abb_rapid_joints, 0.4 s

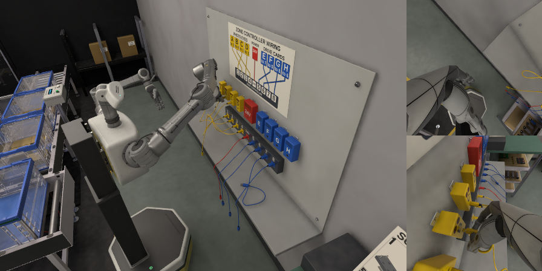R joints 110 21 -87 51 -93 98 -6, 738 35 1061, 59 19 -79, -29 -86 -42, 0, tips 18 41 121, 19 63 123, 7 49 68, -11 46 60. L joints 10 86 -5 92 -60 89 -109, 463 408 990, -24 -89 -38, -37 -28 89, 104, tips 9 10 133, 25 -112 135, 6 -113 135, -11 -113 131. Torso joints 630. Base. Camera -129 -1095 1856, 42 68 -60, 81 -58 -10
T_ROB_R: MoveAbsJ [109.8,20.6,-86.9,51.3,-93.5,97.8,-6.1], vmax, fine, tool0;
T_ROB_R: g_MoveTo 0.0;
T_ROB_R: Set_thumb [18.2,40.7,120.8];
T_ROB_R: Set_index [19.3,63.3,123.4];
T_ROB_R: Set_middle [6.8,48.7,67.7];
T_ROB_R: Set_ring [-10.7,46.1,60.4];
T_ROB_L: MoveAbsJ [10.4,86.4,-4.9,92.3,-60.5,89.0,-108.6], vmax, fine, tool0;
T_ROB_L: g_MoveTo 103.7;
T_ROB_L: Set_thumb [8.8,10.0,133.1];
T_ROB_L: Set_index [24.9,-112.4,134.9];
T_ROB_L: Set_middle [6.5,-112.6,135.3];
T_ROB_L: Set_ring [-11.4,-113.2,131.3];
Set_torso [629.8];
Set_base [0.0,0.0,0.0];

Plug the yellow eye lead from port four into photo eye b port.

T_ROB_R: MoveAbsJ [109.7,20.3,-87.1,49.9,-93.6,97.5,-7.1], vmax, fine, tool0;
T_ROB_R: g_MoveTo 0.5;
T_ROB_R: Set_thumb [20.1,61.6,112.2];
T_ROB_R: Set_index [23.0,41.6,110.8];
T_ROB_R: Set_middle [6.9,47.9,68.3];
T_ROB_R: Set_ring [-10.6,45.3,60.9];
T_ROB_L: MoveAbsJ [10.6,86.4,-5.1,92.2,-60.5,89.1,-108.5], vmax, fine, tool0;
T_ROB_L: Set_index [24.9,-112.5,134.8];
